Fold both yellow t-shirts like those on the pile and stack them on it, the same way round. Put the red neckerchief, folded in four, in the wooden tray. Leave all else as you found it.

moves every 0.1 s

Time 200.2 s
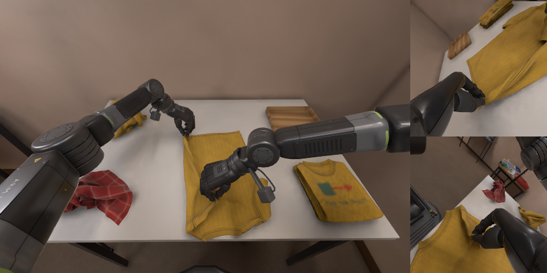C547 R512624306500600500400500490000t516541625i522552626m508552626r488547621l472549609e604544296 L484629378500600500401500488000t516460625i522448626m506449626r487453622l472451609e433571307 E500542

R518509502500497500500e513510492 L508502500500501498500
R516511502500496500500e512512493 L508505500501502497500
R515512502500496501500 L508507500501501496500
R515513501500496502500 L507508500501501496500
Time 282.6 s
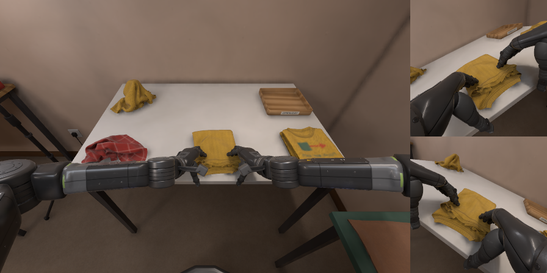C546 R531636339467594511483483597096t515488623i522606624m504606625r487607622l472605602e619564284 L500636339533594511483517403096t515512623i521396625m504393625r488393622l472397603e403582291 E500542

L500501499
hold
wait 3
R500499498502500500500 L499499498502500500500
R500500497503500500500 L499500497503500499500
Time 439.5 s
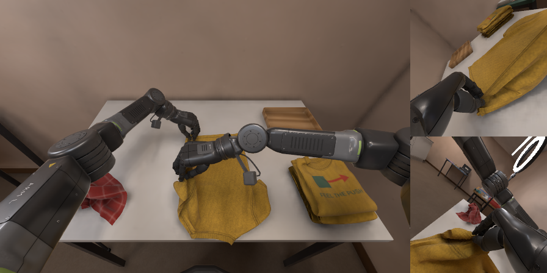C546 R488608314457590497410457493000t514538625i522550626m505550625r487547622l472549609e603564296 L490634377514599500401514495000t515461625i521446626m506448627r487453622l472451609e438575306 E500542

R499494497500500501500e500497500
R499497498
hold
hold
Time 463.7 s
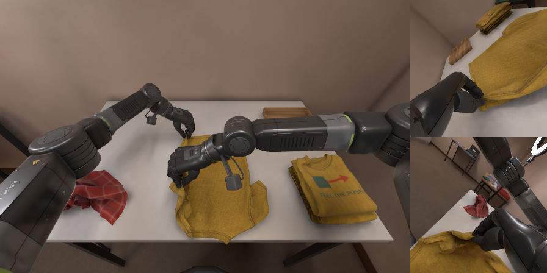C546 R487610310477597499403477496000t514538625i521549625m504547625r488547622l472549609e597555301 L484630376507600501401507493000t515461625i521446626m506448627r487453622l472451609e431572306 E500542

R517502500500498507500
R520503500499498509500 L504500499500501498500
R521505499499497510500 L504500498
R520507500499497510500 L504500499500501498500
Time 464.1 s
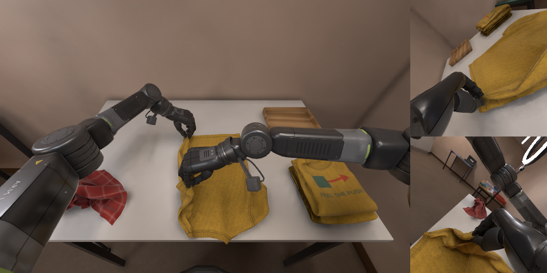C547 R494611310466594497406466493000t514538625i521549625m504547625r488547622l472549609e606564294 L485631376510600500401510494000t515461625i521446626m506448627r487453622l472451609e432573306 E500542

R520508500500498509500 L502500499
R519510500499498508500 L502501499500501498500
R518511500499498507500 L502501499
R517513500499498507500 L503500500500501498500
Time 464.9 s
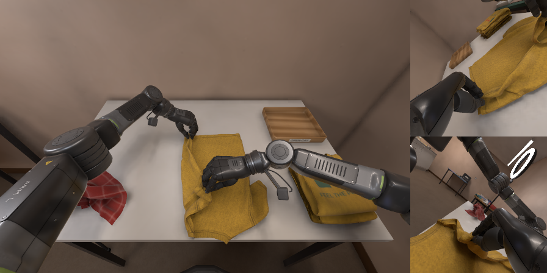C546 R507621311448585493416447490000t514538625i521549625m504547625r488547622l472549609e616583279 L488632377514599500401514496000t515461625i521446626m506448627r487453622l472451609e437574307 E500542

R510518500500499504500 L503502499501500498500
R508517500500499504500 L502503498500500498500
R506515499500499503500 L502502498500500498500
R504511499500499502500 L501501499
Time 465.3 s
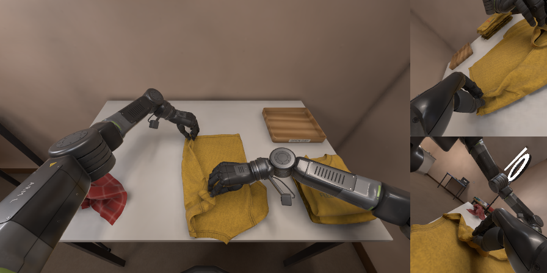C546 R510628311443582492419442489000t514538625i521549625m504547625r488547622l472549609e617589274 L489634377517599500401517496000t515461625i521446626m506448627r487453622l472451609e438575306 E500542

R502508499500499502500 L500500499500500499500
R501504500
R500501500
hold
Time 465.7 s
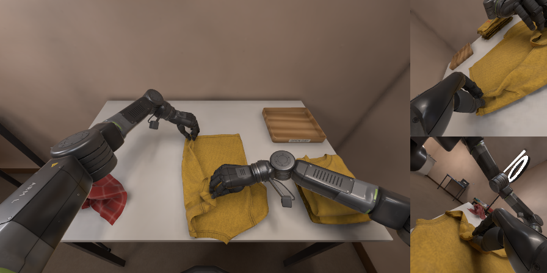C546 R511631311441581492420441488000t514538625i521549625m504547625r488547622l472549609e616591273 L489634377517598500402517496000t515461625i521446626m506448627r487453622l472451609e439575306 E500542

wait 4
R499499499
R498499499
hold
hold
hold
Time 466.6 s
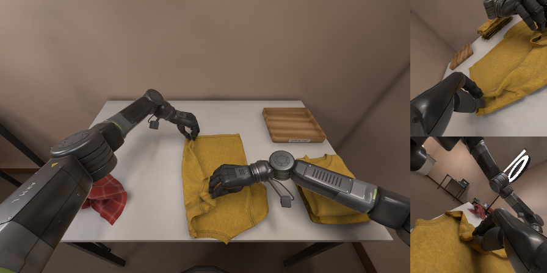C546 R511631311441581492420441488000t514538625i521549625m504547625r488547622l472549609e616591274 L489634377517598500402517496000t515461625i521446626m506448627r487453622l472451609e439575306 E500542

R498496499500500499500
R495493499500501498500
R492489498500501497500
R489487497500501497500
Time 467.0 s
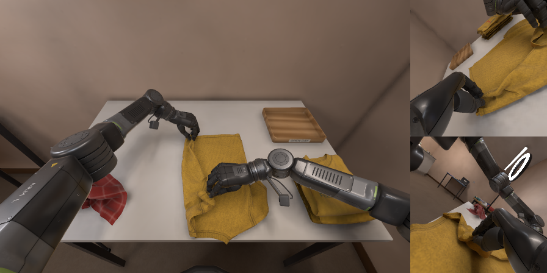C546 R509628311444582492418443489000t514538625i521549625m504547625r488547622l472549609e616589275 L489634377517598500402517496000t515461625i521446626m506448627r487453622l472451609e439575306 E500542

R487485495501501496500
R486485494501502495500
R486485492501503495500e499482513
R486487490501503495500e499481513
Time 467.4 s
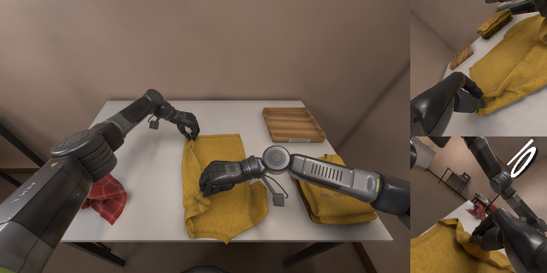C546 R504623309449586495415449491000t514538625i521549625m504547625r488547622l472549609e615584279 L489634377517598500402517496000t515461625i521446626m506448627r487453622l472451609e439575306 E500542

R486490486501505496500e499480512
R487492484500506497500
R493497487500505500500
R499501492500502502500
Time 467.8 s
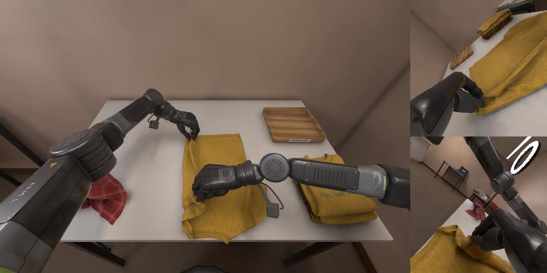C546 R500621304451587498413451496000t514538625i521549625m504547625r488547622l472549609e616577283 L489634377517598500402517496000t515461625i521446626m506448627r487453622l472451609e439575306 E500542

R504509495500501504500
R507513497500500505500
R510518498500500505500
R512518498500500504500
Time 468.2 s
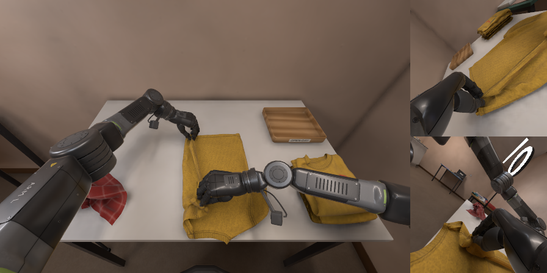C546 R502626303446584498416446497000t514538625i521549625m504547625r488547622l472549609e618584277 L489634377517598500402517496000t515461625i521446626m506448627r487453622l472451609e438575306 E500542

R511516499500500503500
R509512499
R504507499500500501500
R501502499
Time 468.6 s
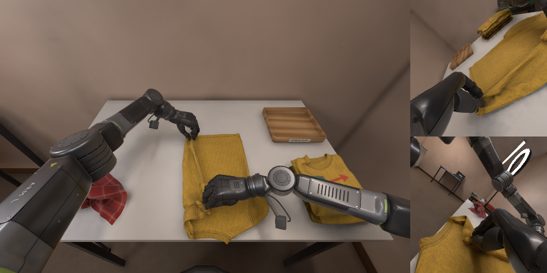C546 R506631303444583498417444497000t514538625i521549625m504547625r488547622l472549609e619589271 L489634377517598500402517496000t515461625i521446626m506448627r487453622l472451609e438575306 E500542

hold
hold
hold
R500499499500500499500t506538480i497480490m501491495r500502500l500502501 L500499499500500499500t505460478i498521490m499512493r500498500l500498500
R501499499500500498500t503518491i499496497m500504498r499511501l498509502 L500498499t502481491i500506496m499500497r499489501l498491501
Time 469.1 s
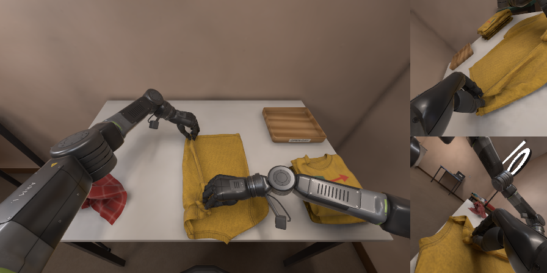C546 R506631303444583498417444497000t514538625i522549625m505548625r488548622l472550609e619589271 L489634377518598500402518496000t515461625i522446626m503449626r487452622l472450609e439575306 E500542

R501498499500500497500t501493499i500515500m499515500r499524502l499519501 L500498499500500498500t501507498i500490499m500484500r499480500l499481501
R501498500500500497500t501484500i500521500m499518500r500517500l500522500 L500498499501500498500t500517500i499485500m501485500r499479500l500482500
R501498499500500497500t501479501i499521499m499516500l501515499 L500499498501500498500t500520500i499484500m501484499r501486499
R501498499t500486501i499513500m500513500r501506498l501507499 L500498498500500498500l501493499
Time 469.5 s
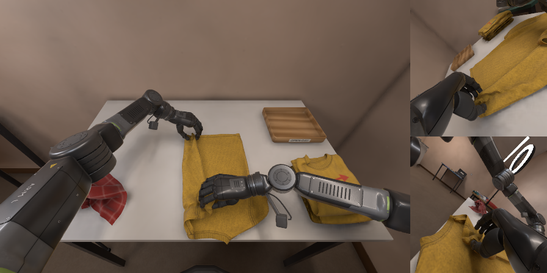C546 R507631303448585498415448497030t515524624i521571625m504566625r487567622l472572610e619587273 L490634377520598501402520496030t515475624i521430626m504431625r487430622l472431610e438576306 E500542

R501497499500500498500t500495500i500504500m500507500l501502499 Lt500504500i500497500m501496500l501495499
R501498499500500497500i500499500r500504500 L500498499500500498500
R501498499501500497500t500501500i500498500 L500498499
R501498499501500497500l500501500 L500499499500500498500
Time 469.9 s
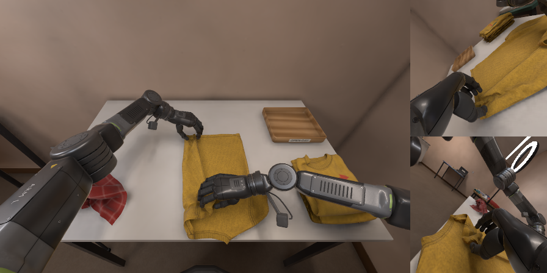C546 R507630303450587498413450497035t515522624i521572625m504572625r488572622l472573609e620584274 L490633377522597501403522496033t515477624i521429626m504429626r488429621l473427609e438576306 E500542

R502498499500500497500
L500498498500500498500
R501498499500500499500 L500498498
hold
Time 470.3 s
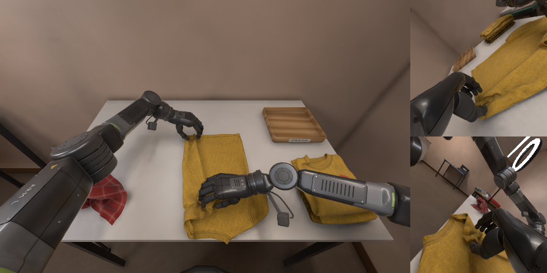C546 R508630303453588498412452497035t515522624i521571625m504572625r488572622l472574609e620583274 L490633377524597500403524496033t515477624i521429626m504429626r488429621l473427609e438577306 E500542

hold
hold
hold
R500497499500500498500e500492505 L500496498
R502495499500500496500 L500494498501499499500
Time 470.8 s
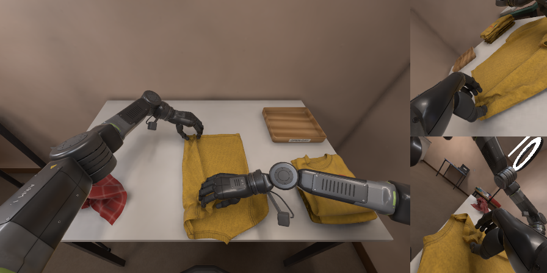C546 R509630303454589498411454497035t515522624i521571625m504572625r488572622l472574609e620582275 L490632377525597500403525496033t515477624i521429626m504429626r488429621l473427609e438577306 E500542

R503491500501500494500 L500490498501498499500
R504490500501500492500 L500489497500497498500
R503487499500500489500 L501486496500497498500
R502487499500500488500 L500487496500497497500
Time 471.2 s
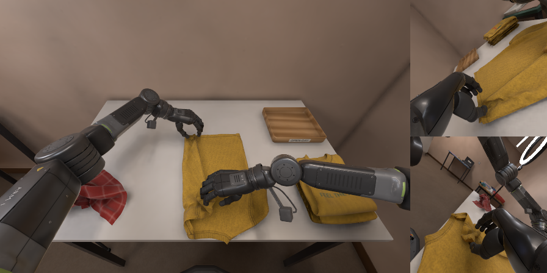C546 R511627303463593499407463497035t515522624i521571625m504572625r488572622l472574609e620573279 L491629376526596502404526493033t515477624i521429626m504429626r488429621l473427609e431577305 E500542

R500488499500500487500 L500488496500497497500
R499491500500500487500 L499491496500497498500
R496491499500500488500e486477519 L499492496500498499500
R494492500501501488500 L498493496500498499500
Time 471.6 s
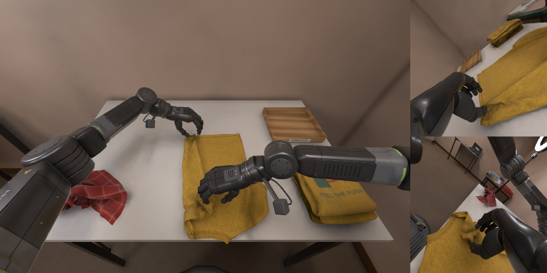C546 R511623303482598499402482497035t515522624i521571625m504572625r488572622l472574609e617564286 L491625375529596503405529489033t515477624i521429626m504429626r488429621l473427609e426577303 E500542

R492492500501501487500 L498494497
R489493500501501487500 L497495497501499499500
R486494499500501488500 L497495497500499499500e493496499
R484495499500501488500 L496495497500499499500
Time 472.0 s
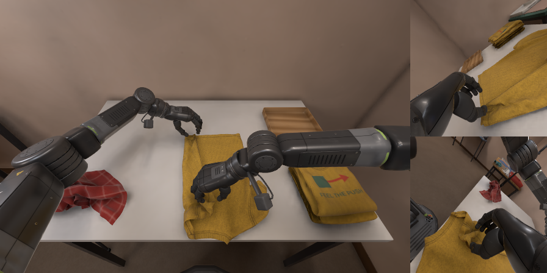C546 R507621303499600500400499498035t515522624i521571625m504572625r488572622l472574609e608557294 L490623374530595503406530488033t515477624i521429626m504429626r488429621l473427609e422577302 E500542

R484496499500501489500 L496496498
R485497500501501490500 L497497497500499499500
R488498499500501493500
R491498499500500495500 L498498498
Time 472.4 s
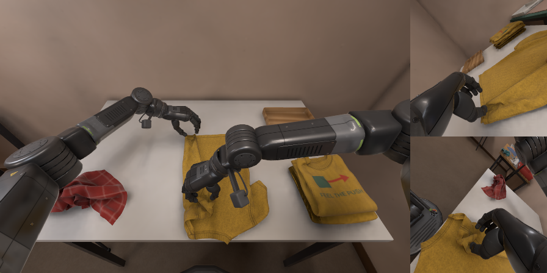C546 R502620304512599500401512500035t515522624i521571625m504572625r488572622l472574609e597552301 L489623373531595504406531486033t515477624i521429626m504429626r488429621l473427609e420576301 E500542

R495499499
R499499499501500499500
hold
hold
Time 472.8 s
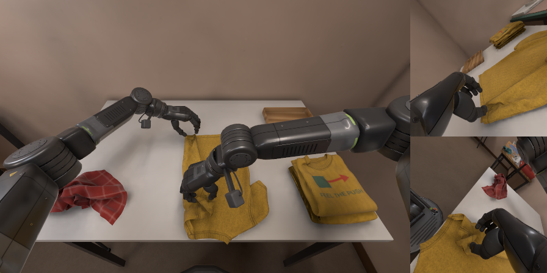C546 R501620304514599500401514500035t515522624i521571625m504572625r488572622l472574609e595551302 L489623373531595504406531486033t515477624i521429626m504429626r488429621l473427609e420576301 E500542

hold
hold
R496501500499500498500 L499501501
R493502501499500496500 L498503502
R489504503498501493500 L498506504501500499500
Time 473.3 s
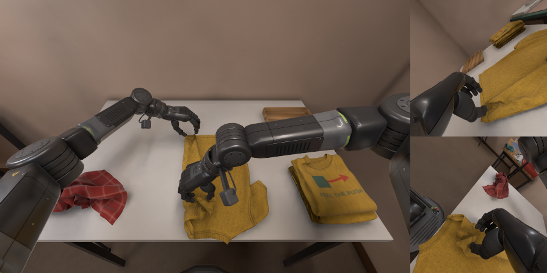C546 R500620304517598499402517499035t515522624i521571625m504572625r488572622l472574609e592551304 L488624374531595504406531487033t515477624i521429626m504429626r488429621l473427609e421577302 E500542

R487506504498501491500 L497507506
R486509504497501489500 L498509506500500498500
R487511504497501488500 L499510505
R492514502497501488500 L500512502500500499500
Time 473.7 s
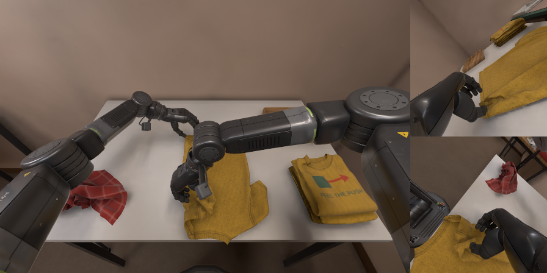C546 R496624306531595495405531500035t515522624i521571625m504572625r488572622l472574609e579551308 L487627377533594504407534487033t515477624i521429626m504429626r488429621l473427609e425579302 E500542

R496515501498500491500 L501512501501500499500
R502516500499500495500e488504502 L503511500
R506516499 L506510499
R510510499 L508506499
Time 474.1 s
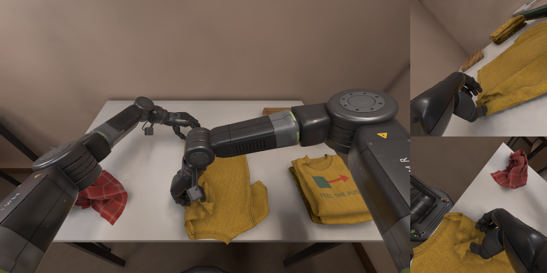C546 R496632306539592493408539499035t515522624i521571625m504572625r488572622l472574609e573553309 L489633377534594505407535487033t515477624i521429626m504429626r488429621l473427609e429581303 E500542

R513504498 L508503499
R516499499 L509499499
R520499498 L510499499
R522499498 L511499499
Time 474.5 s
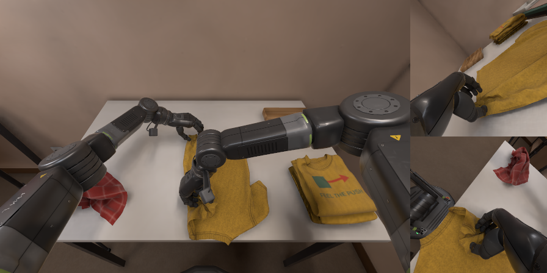C546 R502632306539592493408539500035t515522624i521571625m504572625r488572622l472574609e579553308 L492634377534594505407535487033t515477624i521429626m504429626r488429621l473427609e432582303 E500542

R522499498 L512499499
R521499499 L512499499
R520499499 L511499500
R519500499 L510499500
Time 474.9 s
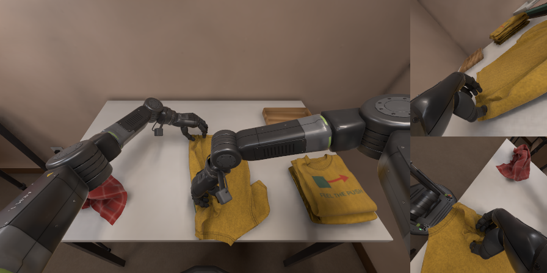C546 R511632306539592493408539499035t515522624i521571625m504572625r488572622l472574609e587553305 L497634378534594505407534487033t515477624i521429626m504429626r488429621l473427609e435582304 E500542

R519500498e515496494 L510499500
R519500499 L510499499
R519500499 L510498499
R519501499 L510499499
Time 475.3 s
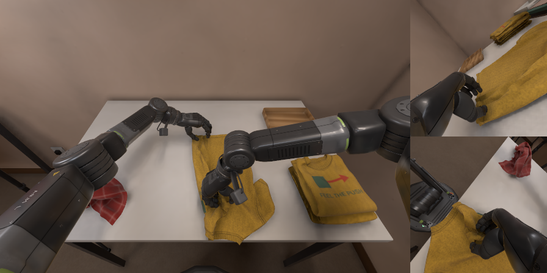C546 R519632306538592493408539500035t515522624i521571625m504572625r488572622l472574609e594552303 L501634378534594505407535487033t515477624i521429626m504429626r488429621l473427609e438581304 E500542

R520501499 L511499500
R521501499 L511499500
R522500499 L512498499
R521500499 L510498499
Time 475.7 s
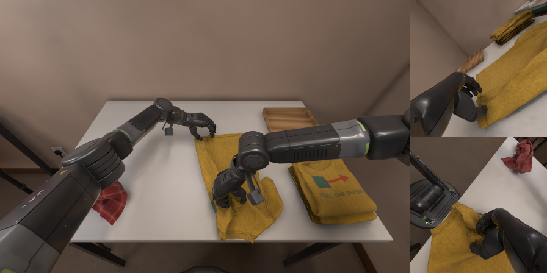C546 R527633306538592493408538500035t515522624i521571625m504572625r488572622l472574609e601552299 L505634378534594505407534487033t515477624i521429626m504429626r488429621l473427609e442581305 E500542

R518500499 L510498499
R515500499 L508498499
R512498499 L506497499
R508492499m500499501 L505492498
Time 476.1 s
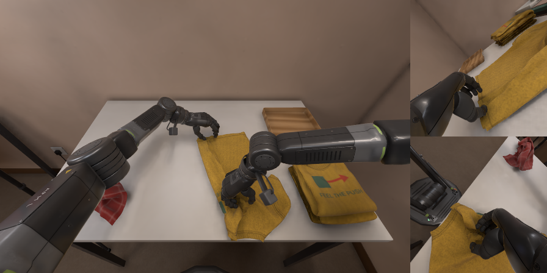C546 R533633306538592493408539499035t515522624i521571625m504572625r488572622l472574609e607552295 L508634378534594505407534487033t515477624i521429626m504429626r488429621l473427609e445581305 E500542

R506486499e505490496 L504488498
R504482499 L502484499
R503482499 L501484499
R501484500m500500499 L500485499e494491502
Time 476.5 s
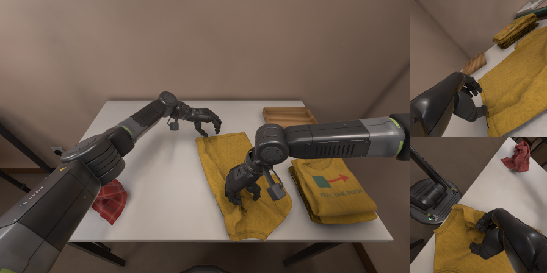C546 R535627305538592493408539499034t515522624i521571625m504571626r488572622l472574609e609548293 L510628378534594505407534487033t515477624i521429626m504429626r488429621l473427609e442579306 E500542

R500488499 L500490498
L499494499
R499497499m500501500 L499497499
hold
hold
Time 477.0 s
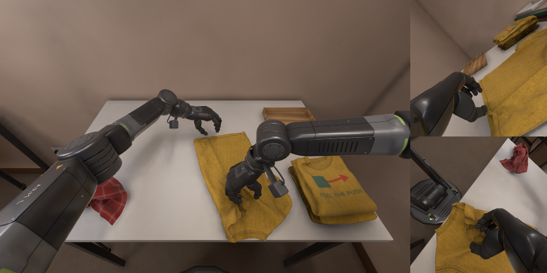C546 R535624305539592493408539499034t515522624i521571625m504571625r488572622l472574609e610547292 L510626378534594505407534487033t515477624i521429626m504429626r488429621l473427609e441577306 E500542

hold
hold
R500498499500500501500 L498496495500499501500t500493500i500507500m500506500r500505500l500506500
R501497499501500502500 L497494490t500488500i500512500m500512500r500511500l500511500
R503496499501500503500 L494491483500499502500t500489498i500506499m500503499r500506500l500506500
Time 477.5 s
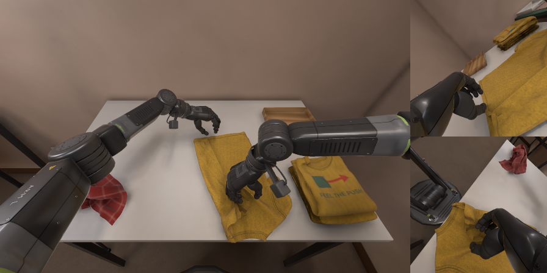C546 R535624305537592493407537500035t515522624i521571625m504571625r488572622l472574609e611547292 L509625377533594505407533486022t515472625i521435626m504434626r487434622l472432609e437577305 E500542

R504496500501500505500 L493489478499498502500t500499500i500503500m500502500r500501500l500501500
R505495500500500506500 L493487474499498503500t500498500i500503500m500503500r500503500l500503500
R505495500500500507500 L493487470499498503500t501490497i499508498m500506499
R505495500501500507500 L494489467499498504500t500500501i500503499m500502499r500502500l500501500e466487492
